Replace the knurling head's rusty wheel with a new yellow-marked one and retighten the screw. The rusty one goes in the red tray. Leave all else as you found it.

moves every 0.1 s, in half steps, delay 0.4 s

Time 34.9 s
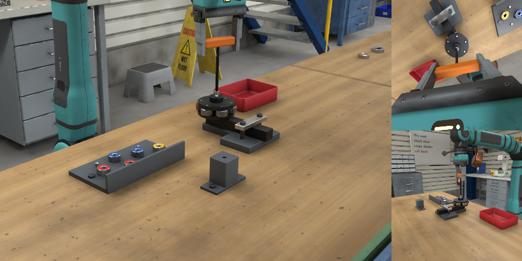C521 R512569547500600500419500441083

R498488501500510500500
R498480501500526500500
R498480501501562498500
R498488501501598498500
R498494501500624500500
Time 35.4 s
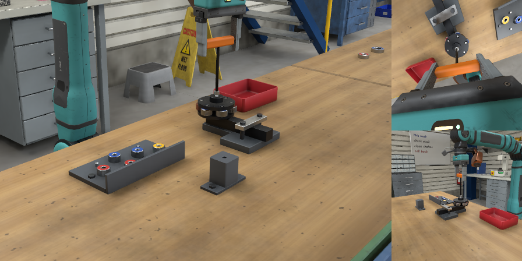C521 R512569547499600500422499438083

R498496501500634500500
R498498501500636500500
R498498501498636499500
R498498501498638499500
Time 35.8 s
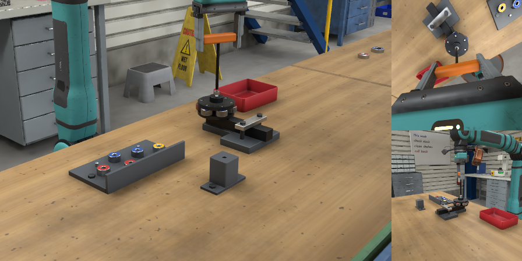C521 R512567547500600500407500463083

R498496501500638500500
R497496503500638500500
R497498503500638500500
R499498504498638499500
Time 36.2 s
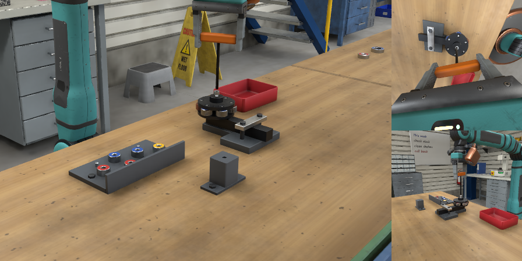C521 R512567547500600500408499540083

R499498502498638499500
R499498502498638499500
R499498502498638499500
R499498504500638500500
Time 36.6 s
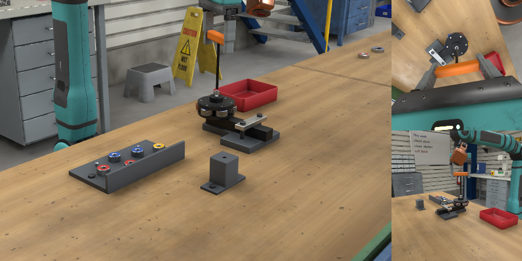C521 R512567547500600501465499594083

R499496504500638500500
R499496502500638500500
R499496502500638500500
R500498500499638502500
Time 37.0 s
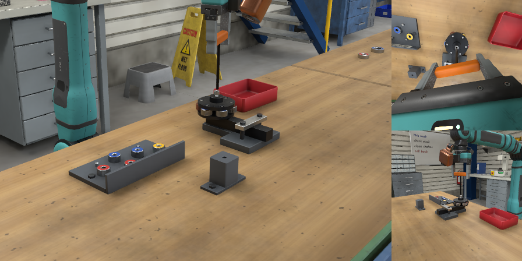C521 R512567547500600500543500590083

R499498502499638502500
R500498500499638502500
R499498502500638500500
R498498499500638500500
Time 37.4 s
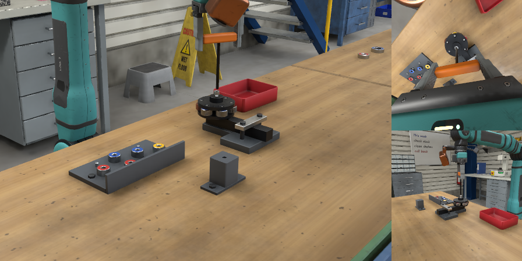C521 R512567547500600500595499532083

R498498499500638500500
R498496499500638500500
R500498500500632500500
R499502502500594500500
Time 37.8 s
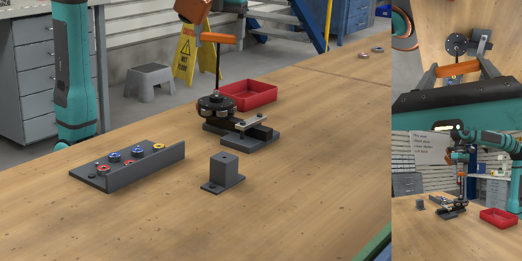C521 R512567547500600500589500454083

R499508502
R498510501500518500500
R498510501
R498506501
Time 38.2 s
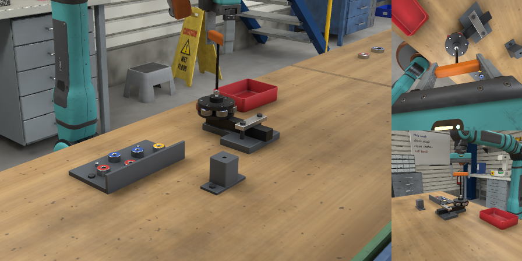C521 R512567547500600500529500404083

hold
hold
hold
R499498502500456500500
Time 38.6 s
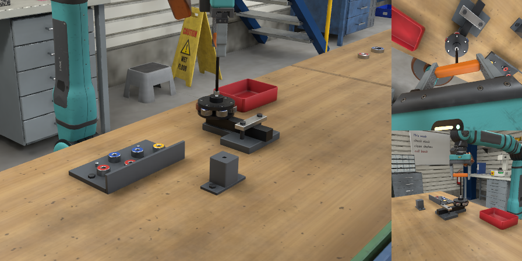C521 R512568547500600500507500400083

R499498502500410500500
R499498502500374500500
R498498501500364500500
R498498501501360498500
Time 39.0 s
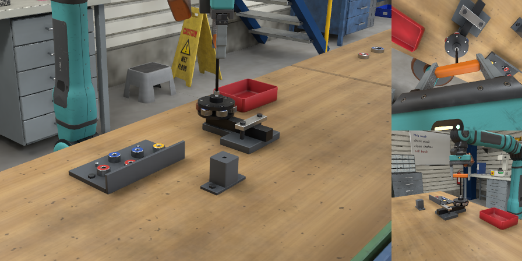C521 R512569547500600500507500400083

R498498501499360498500
R498498501499360498500
R498498501499360498500
R498498501498360499500
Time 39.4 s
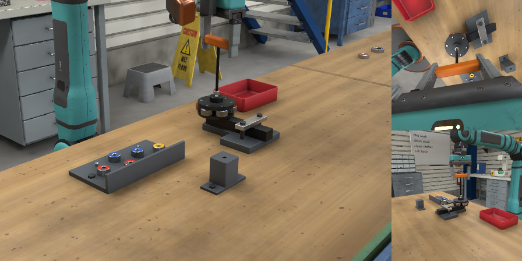C521 R512569547499600500569501428083

R498498501499360498500
R498498501499360498500
R498498499501358498500
R498498499501358498500
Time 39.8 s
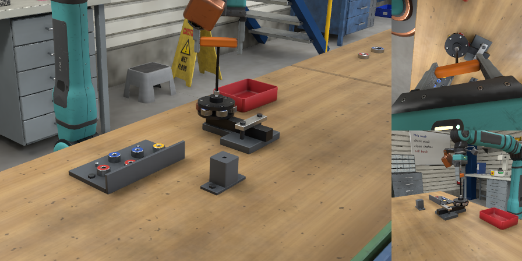C521 R512569547500600500600500501083

R498498499501358498500
R498498499501360498500
R500498500501360498500
R500498500501360498500
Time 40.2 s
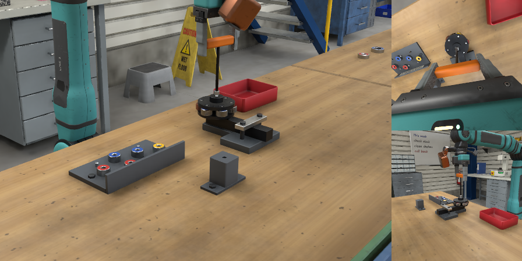C521 R512569547500600500567500574083

R500498500501360498500
R500498500501360498500
R500498500501360498500
R500498500501358498500
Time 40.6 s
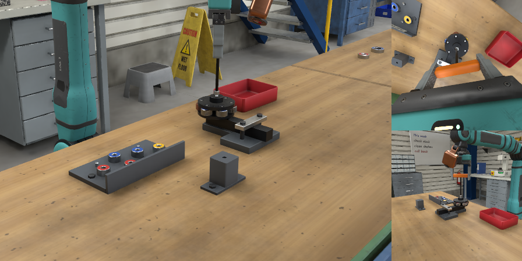C521 R512569547499600500492500600083

R500498500501358498500
R500498500501360498500
R499498502500360500500
R499498502500360500500
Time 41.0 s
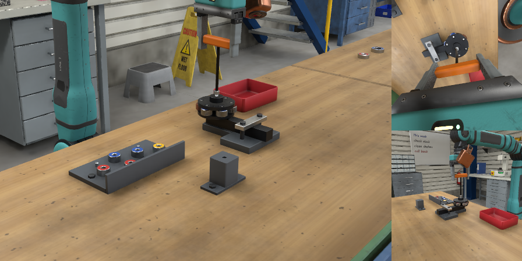C521 R512569547499600500422499563083

R499498502500366500500
R499498502500404500500
hold
R499498502500482500500
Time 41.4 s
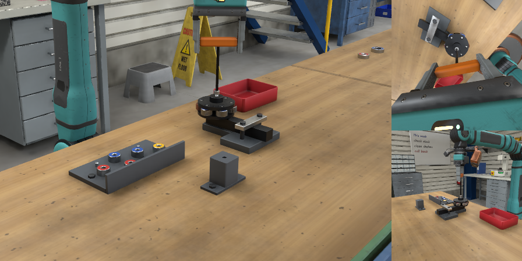C521 R512569547500600500401500486083

hold
hold
hold
R498496501500508500500
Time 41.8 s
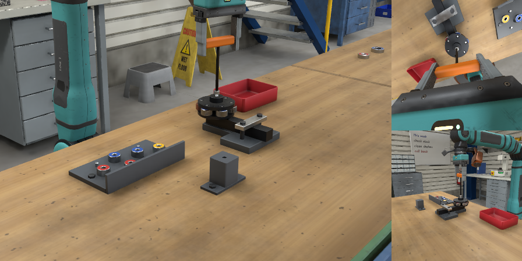C521 R512569547500600500421500439083

R498492501500514500500
R498480501500514500500
R498472501500516500500
R498474501500546500500
R498482501500584500500
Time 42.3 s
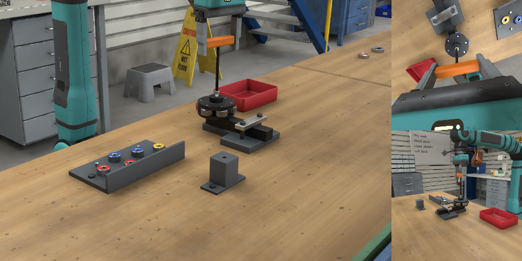C521 R512569547500600500421500438083

R498490499500614500500
R498494501500626500500
R498494501500628500500
R497494503498628499500
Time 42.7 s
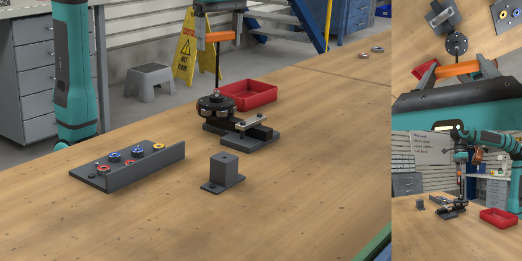C521 R512565547500600500414500449083

R498494501498630499500
R498494501498630499500
R498494501499630498500
R498492499501624498500
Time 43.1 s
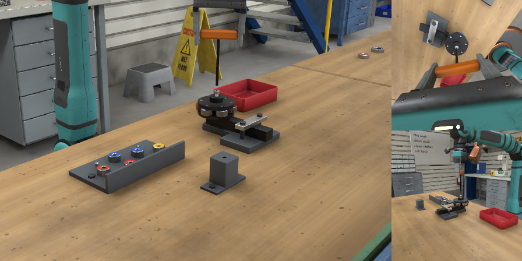C521 R512564547499600501401499515083

R499484487500596500500
R500478467500564500500
R500478436500544500500
R500484413500540500500
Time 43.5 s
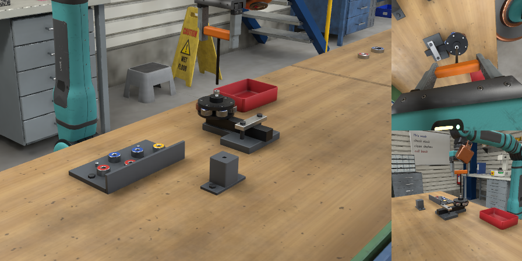C521 R512564547500600500438500579083

R500494395498542499500
R500502388498544501500
R500508386498546501500
R500510388500546500500
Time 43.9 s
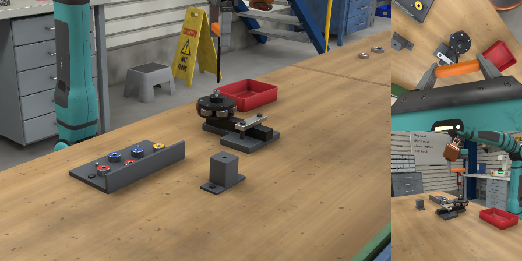C521 R512561542500600501480500598083

R500512386500546500500
R502516389498546499500
R502518389498546499500
R501522391498546499500
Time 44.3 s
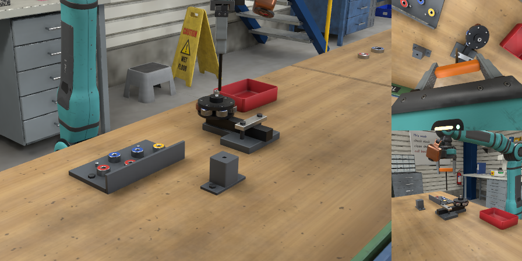C521 R512561524500600500506500600083

R501524391500546500500
R501530393499544502500
R502534405499540502500
R499538423498534499500
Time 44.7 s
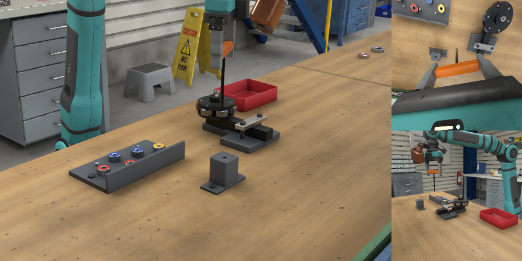C521 R513564505500600500532499595083

R500538452498524499500
R500534477
R500522494
hold
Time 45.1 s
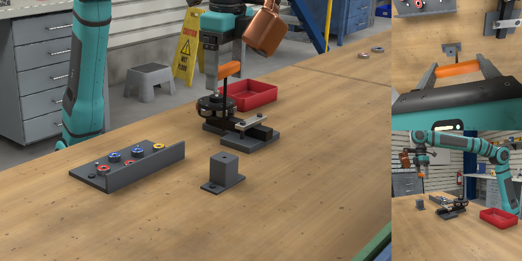C521 R513569486500600501556499583083

hold
R499498504500502500500
hold
hold
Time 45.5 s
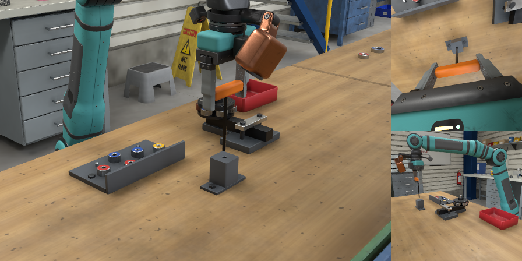C521 R513575480500600500564500577083

hold
R501504502
R503512503
R503518503
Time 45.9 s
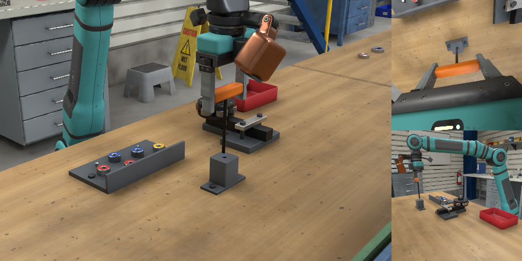C521 R513576480500600500565500576083

R501524502
R499536502
R499550502
R499556502
R499552504
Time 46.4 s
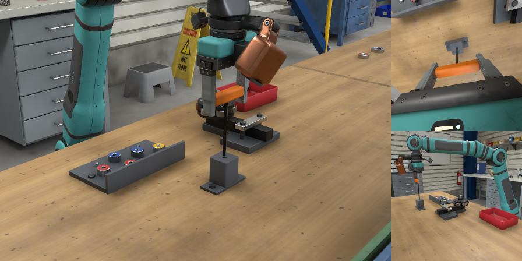C521 R514578480500600500565500576083

R499534504
hold
hold
hold
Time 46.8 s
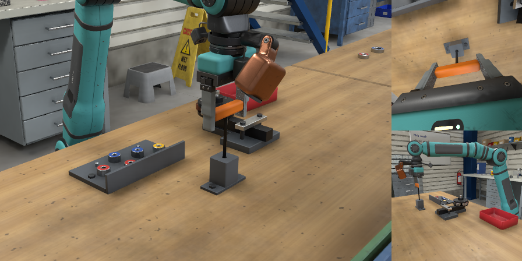C521 R514586480500600500565500576083

hold
hold
hold
R501496502
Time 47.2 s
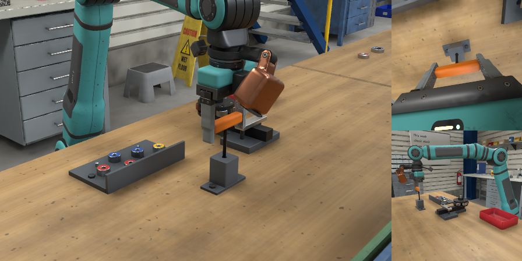C521 R514590480500600500565500576083

hold
hold
R499496504500500500523
hold
hold
R499498502
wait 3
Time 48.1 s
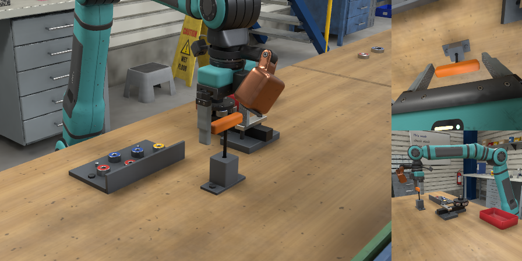C521 R514590480500600500565500576106

hold
R499472502
R500448506498500499495
R500424523493500494500
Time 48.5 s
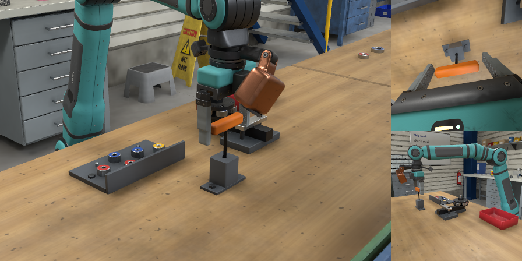C521 R514590480500600500565500576106

R499418545487500486488
R497434576481500478500
R494456602476500471492
R494480618473502468500
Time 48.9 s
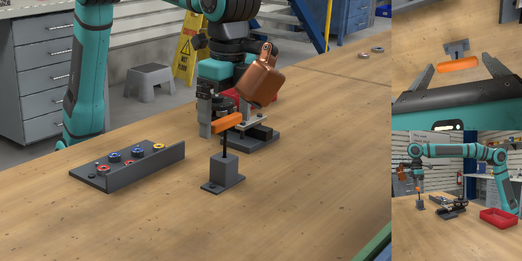C521 R514586480500600500565500576102

R494496627472502466493
R492506626470502465500
R494512627470500465493
R492514626470500465500
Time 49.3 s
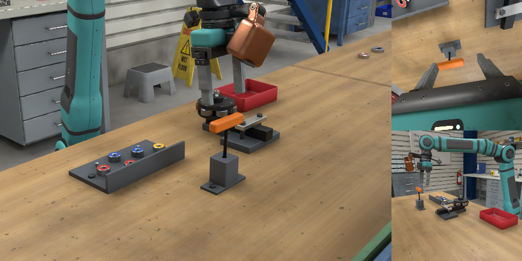C521 R513576492513599489565500576086

R492518626472500466492
R493522624472502466500
R493526622472502466493
R494532618474500466500
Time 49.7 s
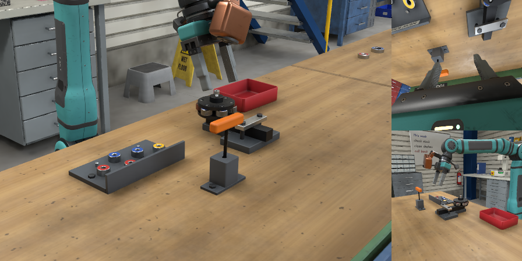C521 R513577513531591472566501575072

R494538610475500469500
R500546581479500476500
R506552547486500484500
R510552517
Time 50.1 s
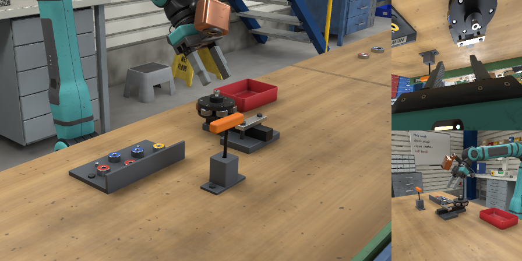C521 R512581534547577457566501575057

R510548503
R504530499
R502514499
hold
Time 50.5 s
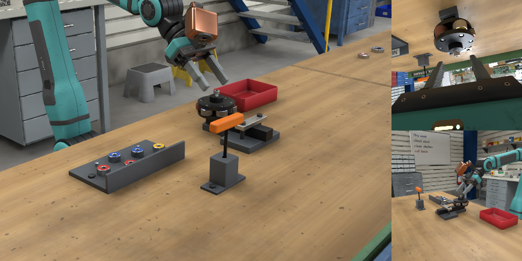C521 R512589546557565449567500575057

hold
hold
R498498501
hold
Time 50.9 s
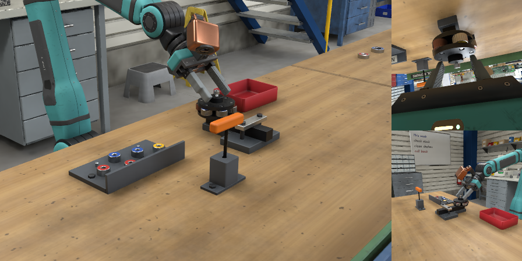C521 R513594546557564449566500575057

R496498501
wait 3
R499498502501500498460
R499498502501500498460
R498498501500500500460
R498498499500500500469
hold
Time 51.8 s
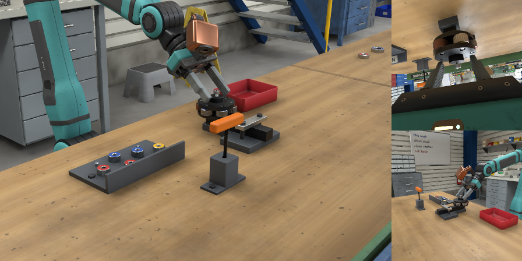C521 R513594546557564449566500575057

hold
hold
hold
R498486501
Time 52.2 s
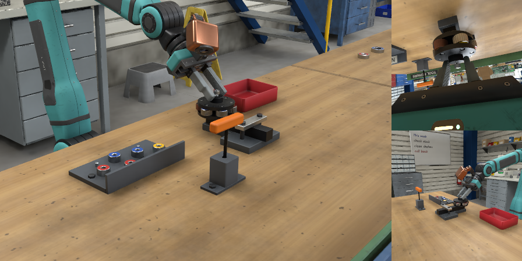C521 R513594546558564449566500575032

R498474501
R494460500
R485452500498502499500
R456450501500506500500
R425456501500510500500
R397474500500512500500
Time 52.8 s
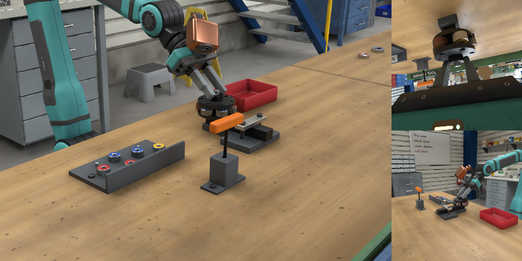C521 R513593546557564449566500575032

R385498499498514499500
R391536499498514499500
R403566500498514499500
R428590500500514500500
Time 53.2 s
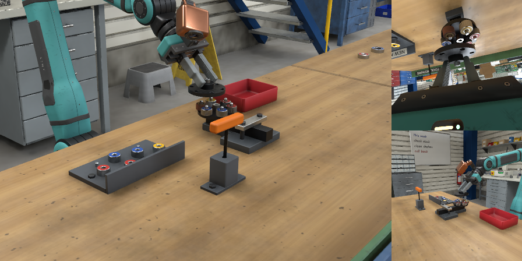C521 R505586546556564447569500572032

R449600499500514500500
R469590500500512500500
R484572500
R493550502
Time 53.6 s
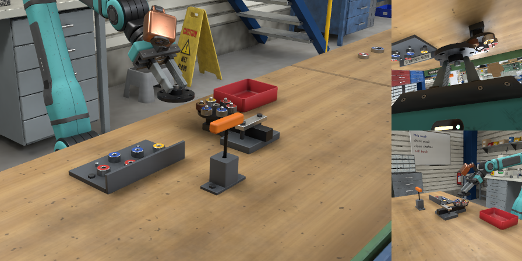C521 R490590545552564443574500568032

R498536501
R498518501
R498508501
hold
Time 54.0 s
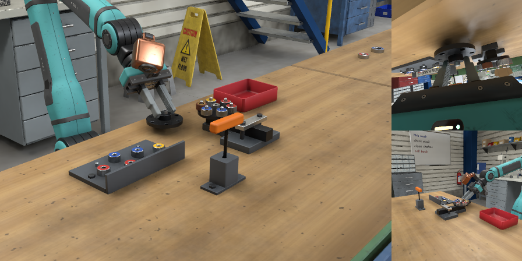C521 R483607545548564440578500562032

hold
hold
hold
R499498502500500500518
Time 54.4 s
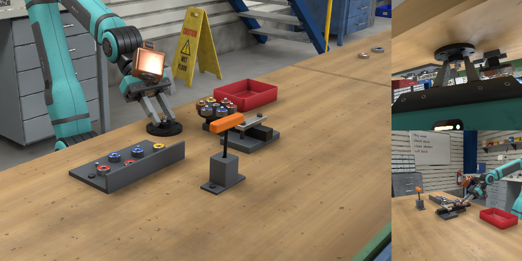C521 R483610545548564440578500562032

hold
hold
hold
hold
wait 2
